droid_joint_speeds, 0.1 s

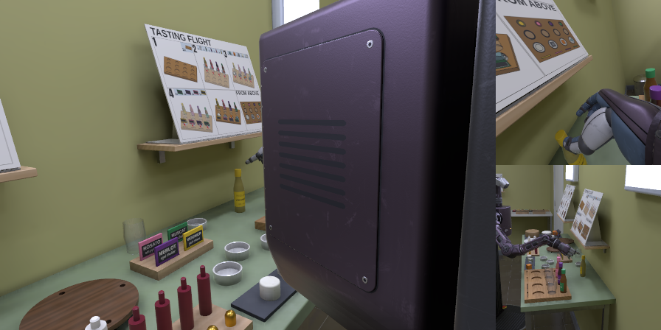R joints 49 27 -17 74 21 -50 85, 730 -258 1021, 70 53 -48, 61 -79 0, 25, tips 12 13 104, 12 66 105, 5 37 62, -8 34 55, -18 33 50. Torso joints 655. Base. Camera -114 217 1178, 87 -47 -18, -48 -87 -4

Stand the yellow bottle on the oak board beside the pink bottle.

[0.05, -0.05, -0.08, -0.31, 0.21, 0.23, -0.25, 0.68, 0.000, 0.000, 0.000, 0.000, 0.000, 0.000, 0.000, 0.000, 0.000, 0.000, 0.000, 0.000, 0.000, 0.000, 0.000, 0.000, 0.000, 0.000, 0.00]
